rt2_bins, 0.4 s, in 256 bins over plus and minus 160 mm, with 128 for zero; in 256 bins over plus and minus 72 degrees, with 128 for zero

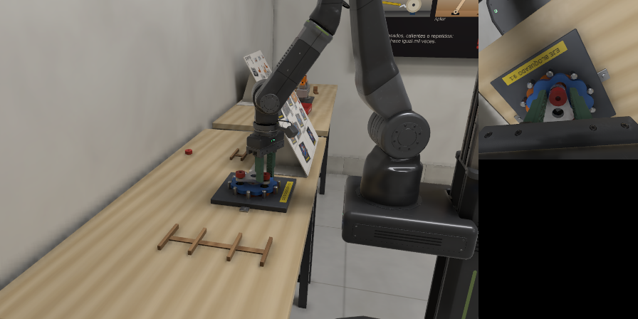R 389 29 69, 0 0 -100, 42 91 0, 37. Base. Camera 184 1013 494, 26 -90 -35, -96 -27 0

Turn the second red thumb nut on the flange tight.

0 128 128 128 128 127 142 210 128 128 128
